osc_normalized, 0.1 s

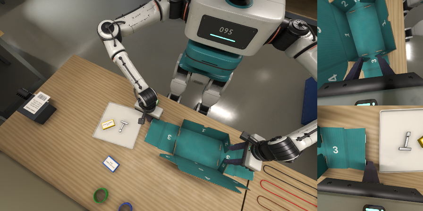R 458 -193 25, 0 0 -100, -9 -100 -1, 0. L 499 231 93, 2 -17 -99, -100 8 -4, 56. Base. Camera 708 -65 809, -40 -13 -91, -37 93 3

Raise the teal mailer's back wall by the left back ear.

[0.051, -0.004, 0.001, -0.006, 0.005, 0.035, 1.00, 0.000, -0.005, 0.002, -0.001, -0.006, 0.024, 0.29, 0.000, 0.000, 0.000]
